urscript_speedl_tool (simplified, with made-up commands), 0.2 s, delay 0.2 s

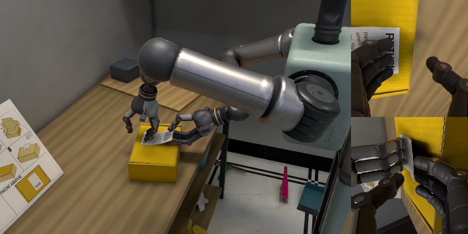R -15 690 989, -90 42 8, 42 91 -4, 14, tips 0 -17 145, 23 14 146, 0 15 146, -23 15 147. L -139 699 1009, -25 97 3, -96 -25 9, 46, tips 0 33 145, 23 -30 147, 0 -31 147, -23 -31 147. Base. Camera 799, -1 54 84, 100 2 0

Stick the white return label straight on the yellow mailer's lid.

right: speedl(in_tool([-0.001, 0.017, -0.037, 0.00, 0.00, 0.00]), a=5)
right: rq_move(225)
right: set_thumb([0.000, 0.000, 0.000])
right: set_index([0.000, 0.000, 0.000])
right: set_middle([0.000, -0.014, 0.003])
right: set_ring([0.000, 0.000, 0.000])
left: speedl(in_tool([0.000, 0.000, 0.000, 0.00, 0.00, 0.00]), a=5)
left: rq_move(145)
left: set_thumb([0.000, 0.000, 0.000])
left: set_index([0.000, 0.000, 0.000])
left: set_middle([0.000, 0.000, 0.000])
left: set_ring([0.000, 0.000, 0.000])
set_base([0.000, 0.000, 0.00])
